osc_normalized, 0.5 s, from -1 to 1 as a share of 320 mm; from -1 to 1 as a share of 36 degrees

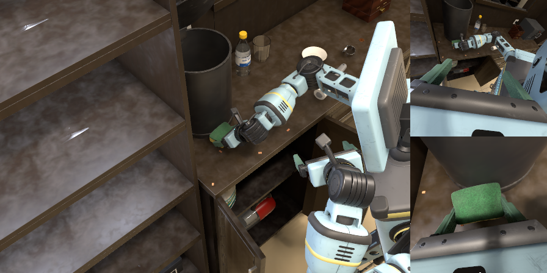R 566 -368 413, 55 -46 -69, -62 -79 3, 84. L 294 87 899, 15 -84 -53, -95 -26 14, 110. Camera 458 813 1812, 10 -64 -76, -99 -8 -6

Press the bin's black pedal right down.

[0.001, -0.001, -0.001, 0.000, 0.000, 0.000, -0.51, 0.000, 0.000, 0.000, 0.000, 0.000, 0.000, -1.00]
